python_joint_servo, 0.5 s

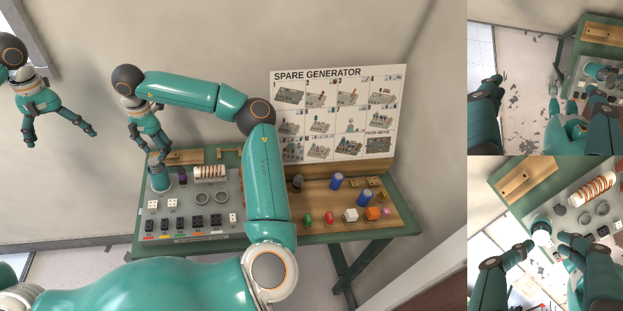R joints 137 42 -73 84 -69 103 20, 487 -3 1026, -2 -2 -100, -57 -82 3, 36, tips 0 -26 144, 12 27 146, -12 28 146. L joints 147 71 -84 85 -62 109 -40, 507 216 1110, 0 0 -100, 0 -100 0, 126, tips 0 75 145, 12 -74 147, -12 -74 147. Torso joints 361. Base. Camera -87 -134 1621, 65 -11 -75, -18 -98 -1
right.servo_j([2.385, 0.734, -1.273, 1.461, -1.201, 1.796, 0.350])
right.gripper.move(0.036)
right.move_thumb(0.000, -0.026, 0.144)
right.move_index(0.012, 0.027, 0.146)
right.move_middle(-0.012, 0.028, 0.146)
left.servo_j([2.562, 1.234, -1.465, 1.477, -1.083, 1.909, -0.705])
left.gripper.move(0.126)
left.move_thumb(0.000, 0.075, 0.145)
left.move_index(0.012, -0.074, 0.147)
left.move_middle(-0.012, -0.074, 0.147)
torso.move(0.361)
base.move(0.000, 0.000, 0.000)

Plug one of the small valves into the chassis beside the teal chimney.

right.servo_j([2.346, 1.116, -1.316, 1.806, -1.147, 1.743, 0.291])
right.gripper.move(0.039)
right.move_thumb(0.000, -0.028, 0.145)
left.servo_j([2.561, 1.235, -1.465, 1.479, -1.083, 1.908, -0.704])
